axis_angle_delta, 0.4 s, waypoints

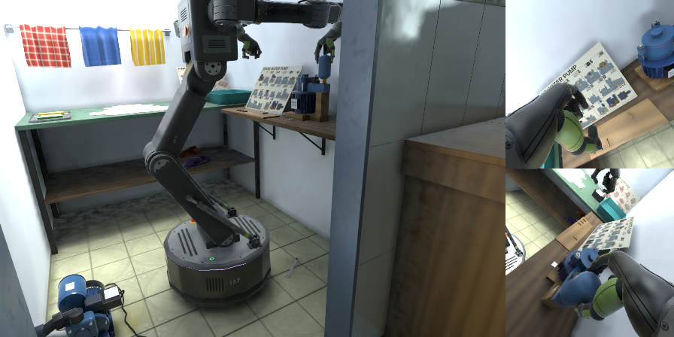R 568 -25 1046, 0 -1 -100, -27 96 0, 56, tips 16 10 125, 23 81 126, 6 80 125, -10 41 63, -21 40 57. L 347 340 1064, 0 0 -100, -99 -15 0, 20, tips 17 -23 106, 17 -71 107, 6 -44 74, -9 -40 66, -22 -39 60. Base. Camera -315 -1296 1027, 35 88 -32, 93 -38 -3

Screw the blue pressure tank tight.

right position: 0.0 -0.1 0.1; rotation: 0.00 -0.02 -1.00 41.8; gripper: 3.5; thumb: 0.1 2.3 -0.3; index: 0.0 -1.0 -0.1; middle: 0.0 -0.9 -0.1; ring: 0.0 0.0 -0.5; little: 0.0 0.0 -0.3
left position: -0.1 -0.2 0.1; rotation: 0.52 -0.79 -0.32 0.1; gripper: 2.0; thumb: 0.0 0.0 0.0; middle: 0.0 0.0 0.0; ring: 0.0 0.0 0.0; little: 0.0 0.0 0.0
base: 0.0 0.0 0.0
